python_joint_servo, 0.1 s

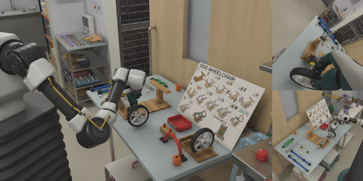R joints 6 38 116 58 -79 -41, 449 -304 124, 18 -10 -98, 55 84 1, 15, tips 15 30 125, 24 59 126, 6 61 125, -10 43 56, -22 42 51. Torso joints 436. Base. Camera -473 -964 734, 74 52 -42, 56 -83 -5
arm.servo_j([0.105, 0.659, 2.018, 1.008, -1.383, -0.724])
arm.gripper.move(0.015)
arm.move_thumb(0.015, 0.030, 0.125)
arm.move_index(0.024, 0.059, 0.126)
arm.move_middle(0.006, 0.061, 0.125)
arm.move_ring(-0.010, 0.043, 0.056)
arm.move_little(-0.022, 0.042, 0.051)
torso.move(0.436)
base.move(0.000, 0.000, 0.000)

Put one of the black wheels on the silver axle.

arm.servo_j([0.103, 0.661, 2.021, 1.008, -1.380, -0.723])
arm.gripper.move(0.000)
arm.move_thumb(0.018, 0.050, 0.119)
arm.move_index(0.021, 0.046, 0.121)
arm.move_middle(0.006, 0.053, 0.122)
